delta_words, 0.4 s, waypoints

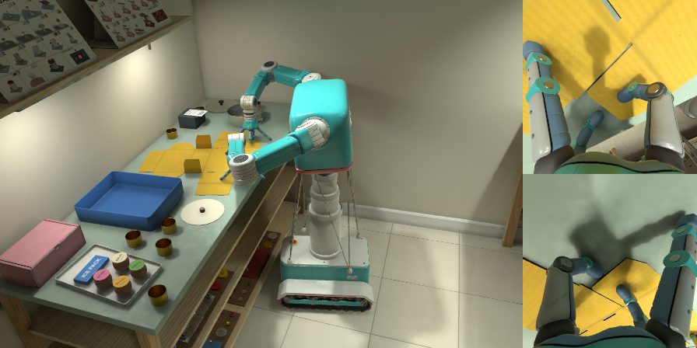R -134 1084 2107, -1 99 -12, -10 -12 -99, 29, tips 0 -21 110, 96 0 109, 0 22 111, -96 0 109. L -172 1083 1731, 1 99 12, 10 -12 99, 30, tips 0 22 111, 95 0 109, 0 -21 110, -97 0 108. Base. Camera 1084, -4 52 85, 100 8 0

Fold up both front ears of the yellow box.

R down 1 near 7 tipaway 0 open 2t500498503i500500500m500500500r500500500 L right 1 down 1 away 6 tipaway 0 open 1i501500499m500499501r500500500 B500500500
